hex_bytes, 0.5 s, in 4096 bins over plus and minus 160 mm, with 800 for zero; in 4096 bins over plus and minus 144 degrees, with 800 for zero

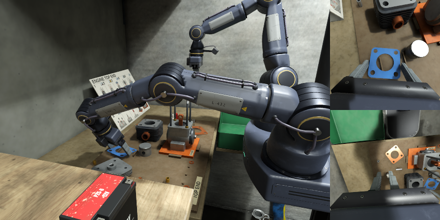R 150 191 1037, 0 100 0, -30 0 -95, 21. L -189 411 761, 29 86 42, 82 0 -57, 94. Base. Camera 1242, 0 31 95, 100 1 0

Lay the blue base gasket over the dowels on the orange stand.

800800800800800800CFC86980F75B7FD8007FE318800800800
